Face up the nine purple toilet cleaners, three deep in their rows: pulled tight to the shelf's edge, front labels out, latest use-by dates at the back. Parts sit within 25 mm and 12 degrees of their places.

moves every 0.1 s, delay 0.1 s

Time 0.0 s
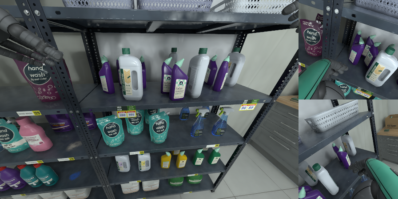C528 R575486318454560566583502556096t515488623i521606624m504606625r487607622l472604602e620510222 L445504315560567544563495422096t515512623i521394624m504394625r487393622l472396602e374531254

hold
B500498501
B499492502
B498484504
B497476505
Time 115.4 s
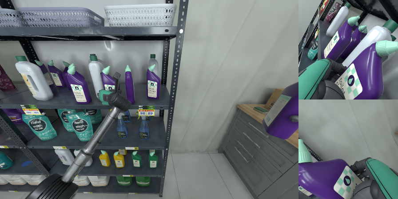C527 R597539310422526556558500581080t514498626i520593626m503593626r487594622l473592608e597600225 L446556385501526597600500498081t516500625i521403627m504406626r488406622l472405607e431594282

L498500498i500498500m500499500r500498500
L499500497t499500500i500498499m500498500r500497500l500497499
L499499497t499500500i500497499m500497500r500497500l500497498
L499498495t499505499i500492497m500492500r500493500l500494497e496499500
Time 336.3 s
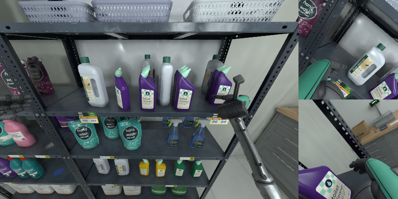C527 R598556365508527596600500491096t515483620i522611622m504611623r487611619l472609599e584601260 L404540317580526554556500417096t515517620i521390622m504389622r488388619l472391599e400600229

R506486473501483500500e522500470 L534525531
R506486472500482500500e522498468 L537525533
R505489472500481500500e518498467 L539522534
R505491472500481500500 L540517534
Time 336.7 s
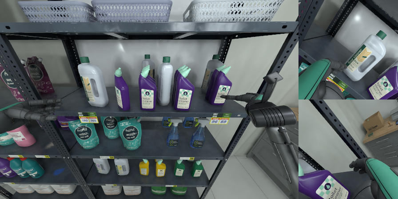C527 R599550354485526595599501515096t515483620i522611622m504611623r487611619l472609599e592601248 L418550329581526553555500416096t515517620i521390622m504389622r488388619l472391599e405603229

R505494472500481500500 L542512534500498500500
R505495472500482500500 L544507532500497500500
R504496470500482500500 L544503529500495500500
R502496468500481500500 L542501525499494500500
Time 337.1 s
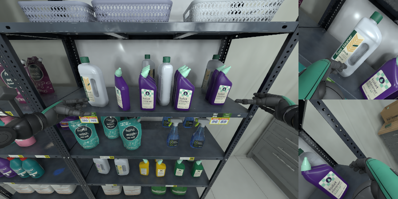C527 R601547342460526588591501541096t515483620i522611622m504611623r487611619l472609599e597600235 L436555343580526554556500417096t515517620i521390622m504389622r488388619l472391599e407604237

R501495464501481500500 L538500521500492500500
R499493461501481500500 L534500518500490500500
R498490461500482500500 L528499515500489500500
R497485463500483501500 L520499512500490500500
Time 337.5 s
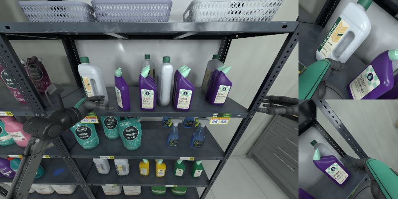C527 R600545326438526574577500564096t515483620i522611622m504611623r487611619l472609599e596601224 L452556353574526563565500424096t515517620i521390622m504389622r488388619l472391599e416607248

R497485468500485501500 L512499508500493500500
R497489475500487500500 L505500504
R497494484500491500500 L500500501500499500500
R498498493
